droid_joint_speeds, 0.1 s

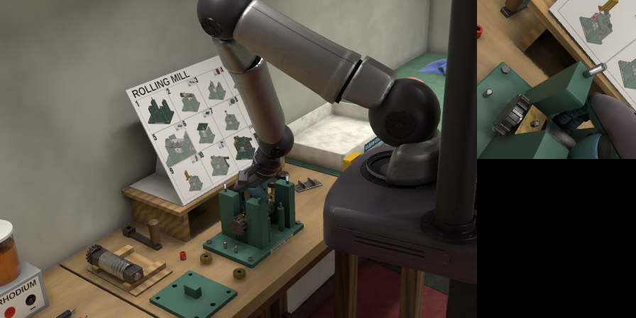R joints -9 61 -32 119 -32 -30 38, 443 -148 60, -17 -14 -98, 97 -17 -15, 31, tips 14 25 124, 23 70 125, 5 72 126, -10 43 56, -22 42 51. Torso joints 859. Camera -195 950 798, 48 -77 -42, -86 -50 -6

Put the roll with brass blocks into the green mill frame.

[0.00, 0.00, 0.00, 0.00, 0.00, 0.00, 0.00, 0.70, -0.001, -0.101, 0.025, 0.005, 0.060, 0.010, 0.000, 0.070, 0.020, 0.000, 0.000, 0.000, 0.000, 0.000, 0.000, 0.000]
